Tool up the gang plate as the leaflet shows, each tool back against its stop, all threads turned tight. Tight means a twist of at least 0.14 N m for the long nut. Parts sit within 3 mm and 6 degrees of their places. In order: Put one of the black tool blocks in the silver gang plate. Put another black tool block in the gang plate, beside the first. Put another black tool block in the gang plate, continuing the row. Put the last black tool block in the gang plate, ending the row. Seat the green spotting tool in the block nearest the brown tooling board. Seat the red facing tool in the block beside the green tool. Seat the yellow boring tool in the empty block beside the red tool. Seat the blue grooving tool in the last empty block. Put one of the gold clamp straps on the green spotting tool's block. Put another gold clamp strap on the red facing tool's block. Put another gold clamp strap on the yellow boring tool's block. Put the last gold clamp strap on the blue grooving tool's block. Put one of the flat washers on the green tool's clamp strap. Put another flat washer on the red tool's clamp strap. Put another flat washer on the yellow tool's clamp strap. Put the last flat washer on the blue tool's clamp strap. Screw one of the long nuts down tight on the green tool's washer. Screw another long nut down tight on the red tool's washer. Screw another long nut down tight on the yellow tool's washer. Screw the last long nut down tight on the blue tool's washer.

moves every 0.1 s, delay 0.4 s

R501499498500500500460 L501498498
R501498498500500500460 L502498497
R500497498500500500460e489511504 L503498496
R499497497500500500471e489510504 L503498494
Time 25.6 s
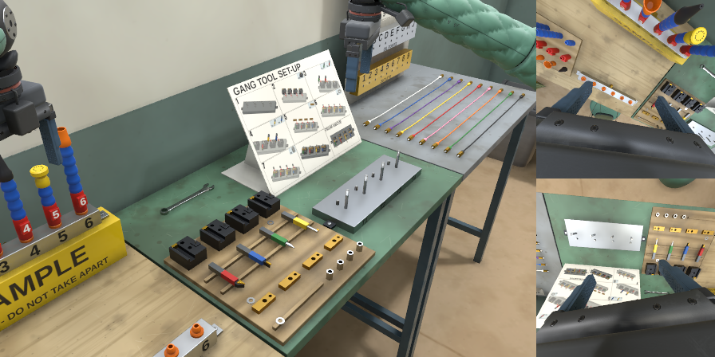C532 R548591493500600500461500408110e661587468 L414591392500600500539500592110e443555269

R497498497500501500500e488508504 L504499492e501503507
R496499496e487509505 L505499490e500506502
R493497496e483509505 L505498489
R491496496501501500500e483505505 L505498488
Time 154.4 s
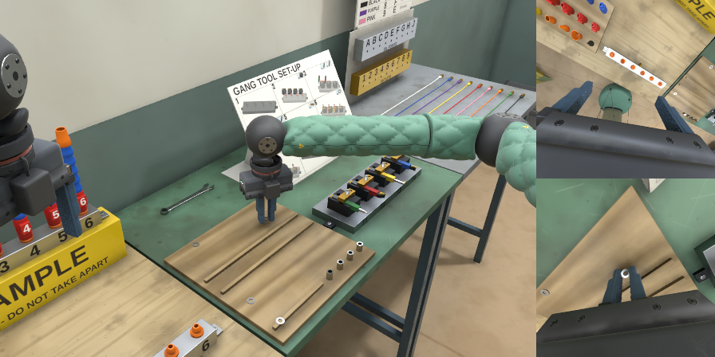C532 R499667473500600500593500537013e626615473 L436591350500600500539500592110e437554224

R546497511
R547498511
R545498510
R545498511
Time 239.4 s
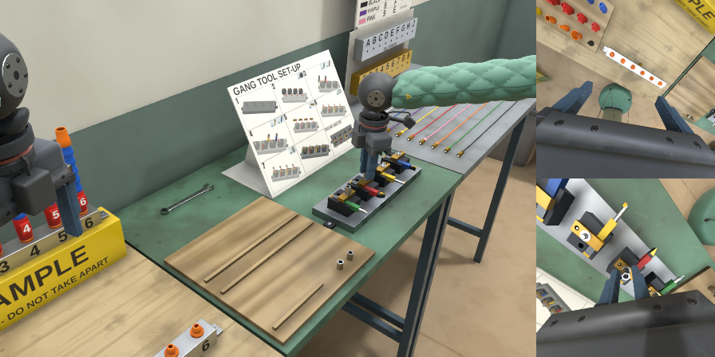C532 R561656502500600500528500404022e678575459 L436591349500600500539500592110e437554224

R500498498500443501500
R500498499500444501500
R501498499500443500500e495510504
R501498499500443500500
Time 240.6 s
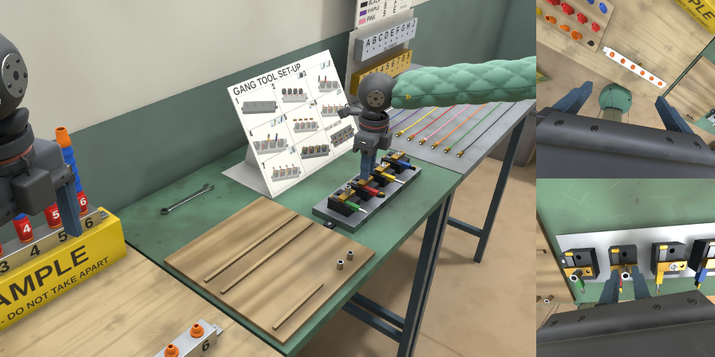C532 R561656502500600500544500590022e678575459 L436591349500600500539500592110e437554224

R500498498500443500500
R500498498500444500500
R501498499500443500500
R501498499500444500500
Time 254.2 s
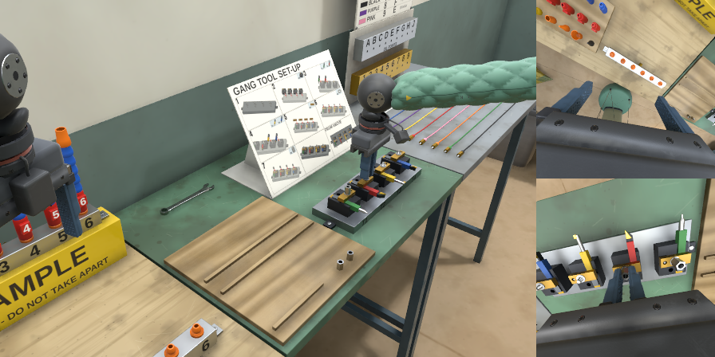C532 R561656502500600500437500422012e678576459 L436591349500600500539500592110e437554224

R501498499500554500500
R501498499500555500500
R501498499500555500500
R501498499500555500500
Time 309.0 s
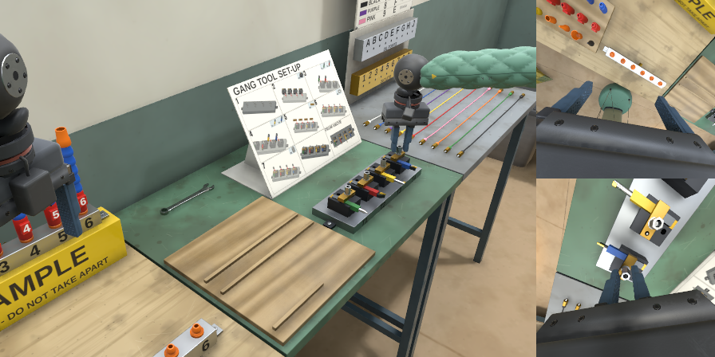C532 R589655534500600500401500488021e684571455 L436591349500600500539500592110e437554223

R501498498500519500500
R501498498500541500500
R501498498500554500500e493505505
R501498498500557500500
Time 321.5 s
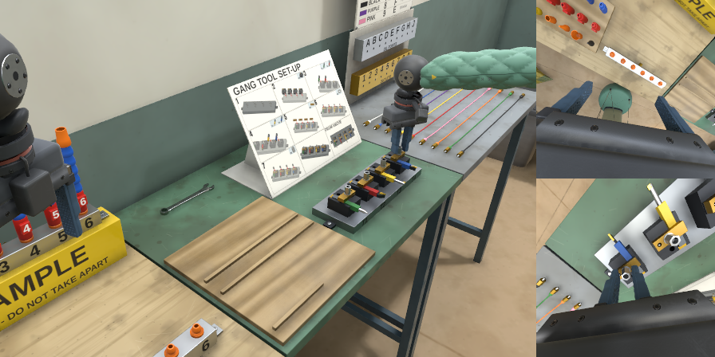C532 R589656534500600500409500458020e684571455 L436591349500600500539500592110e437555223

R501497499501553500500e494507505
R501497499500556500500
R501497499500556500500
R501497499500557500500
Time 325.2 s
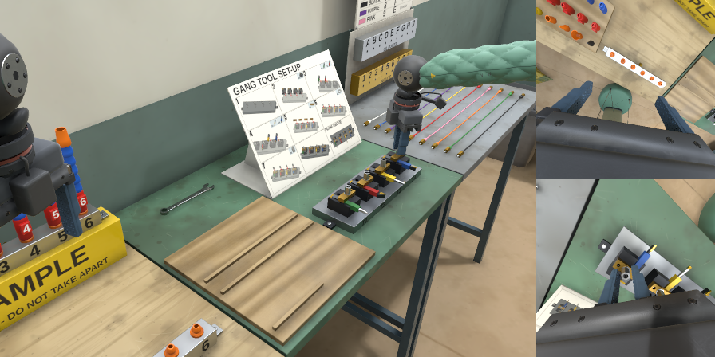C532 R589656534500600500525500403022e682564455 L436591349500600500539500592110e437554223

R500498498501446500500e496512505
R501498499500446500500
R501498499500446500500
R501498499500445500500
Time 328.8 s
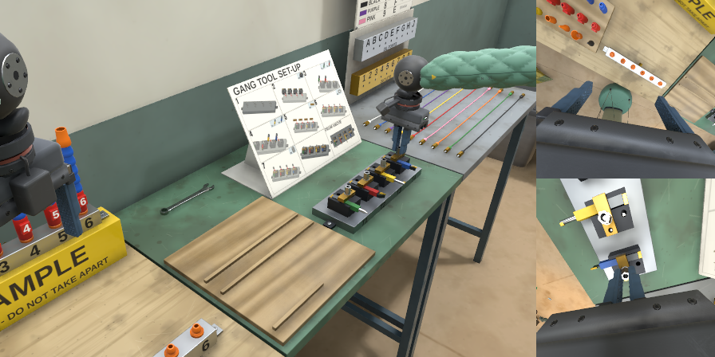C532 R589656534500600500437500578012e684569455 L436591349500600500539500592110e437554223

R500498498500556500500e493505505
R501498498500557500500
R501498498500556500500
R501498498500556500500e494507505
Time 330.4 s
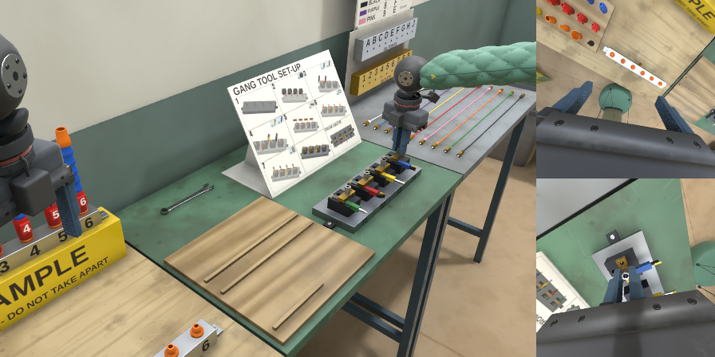C532 R589656534500600500554500416012e682565455 L436591349500600500539500592110e437555223

R501498498500515500500
hold
hold
hold
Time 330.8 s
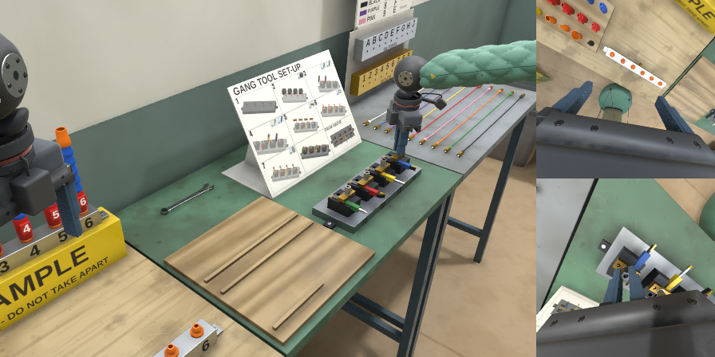C532 R589656534500600500510500401012e682564455 L436591349500600500539500592110e437554223

hold
R501498498500501500510
R501498498500501500509
hold
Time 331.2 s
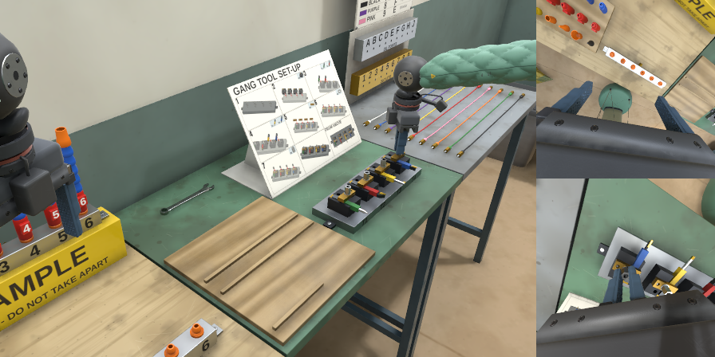C532 R589656534500600501498501400012e681563455 L436591349500600500539500592110e437554223

hold
R501495499
R500492499
R500481499e498508503
R500467499
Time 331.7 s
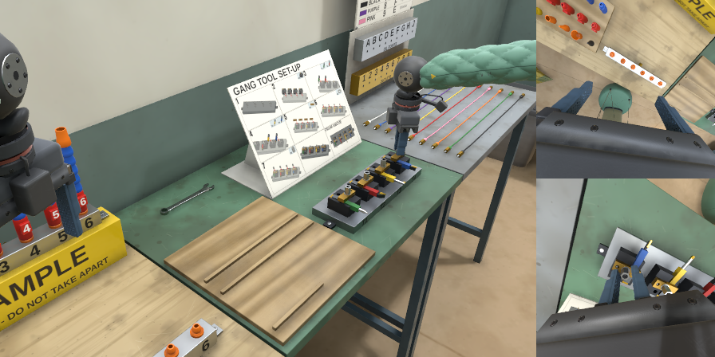C532 R589656534500600500497500400021e682563454 L436591349500600500539500592110e437554223

R502457498500496500540
R506452495500490500540
R511450490500479500540
R517451485500465500540e513491489
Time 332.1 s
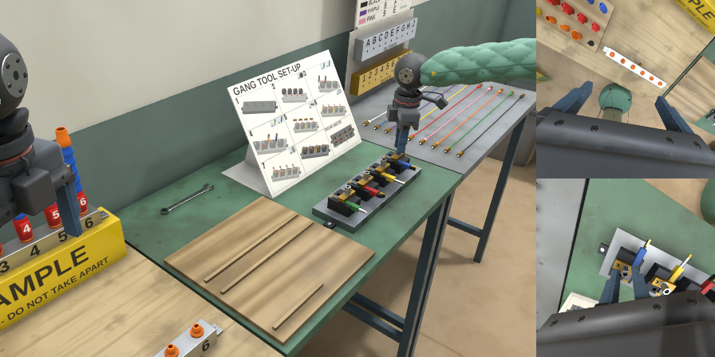C532 R589653534500600500497500400021e682563454 L436591349500600500539500592110e437555223

R520459482500457500529e515493488
R521470481500455500500e515495488
R517482484500462500500
R511492490499476500500
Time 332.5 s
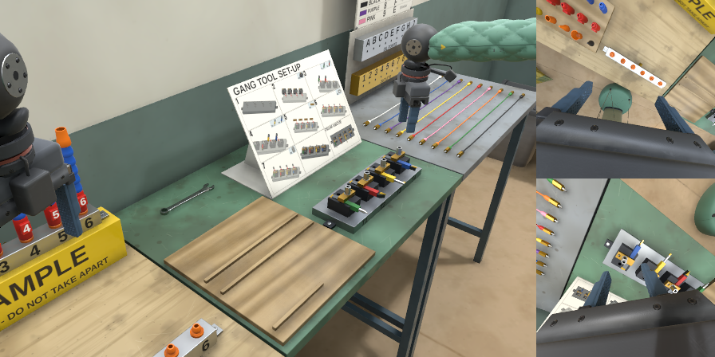C532 R591634532500600501513501401061e687558450 L436591349500600500539500592110e437555223

R505498495499489500500
R502499498500496500500
hold
hold
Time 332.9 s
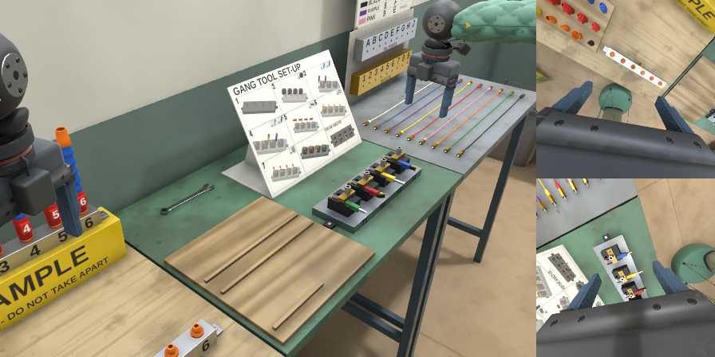C532 R599621525500600501567501426090e695553442 L436591349500600500539500592110e437554224

hold
hold
hold
hold
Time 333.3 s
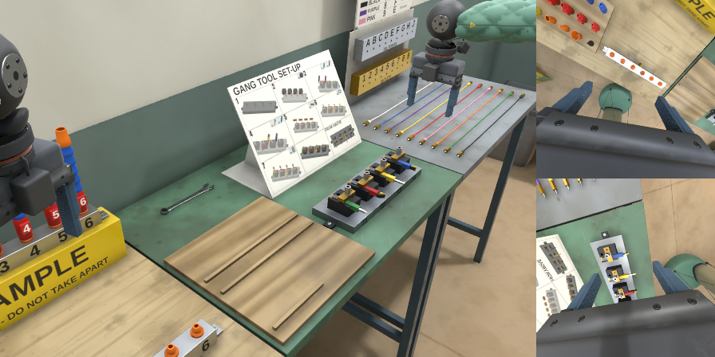C532 R600622524500600500575500434090e696553441 L436591350500600500539500592110e437554224

hold
hold
hold
hold
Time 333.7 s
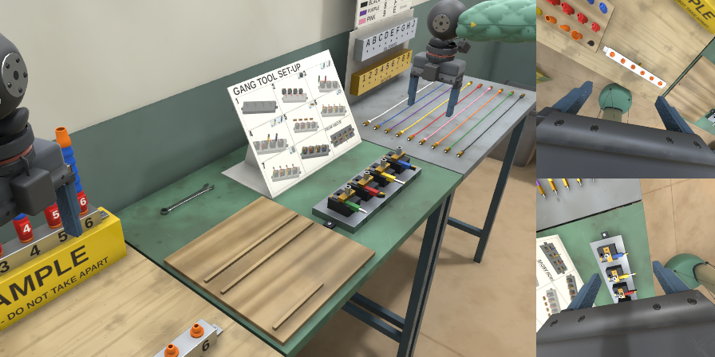C532 R600621524500600500575500434090e696553441 L436591349500600500539500592110e437554224

hold
hold
hold
hold
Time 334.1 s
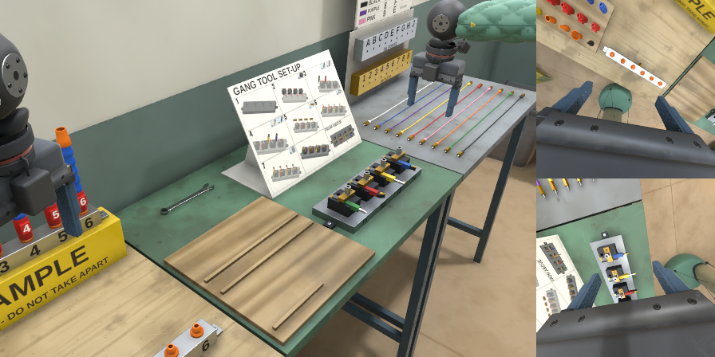C532 R600621524500600500575500434090e696553441 L436591349500600500539500592110e437554224

hold
hold
hold
hold
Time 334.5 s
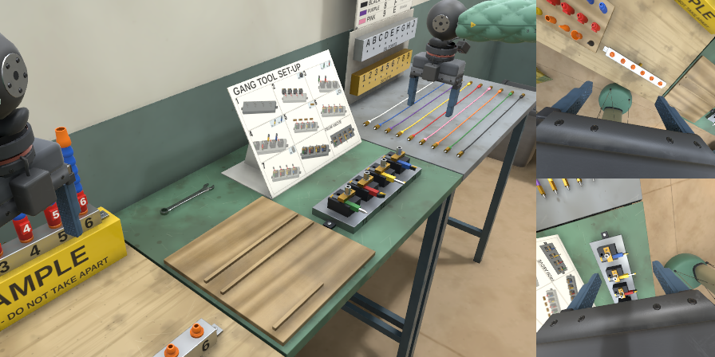C532 R600621524500600500575500434090e696553441 L436591349500600500539500592110e437554224

done
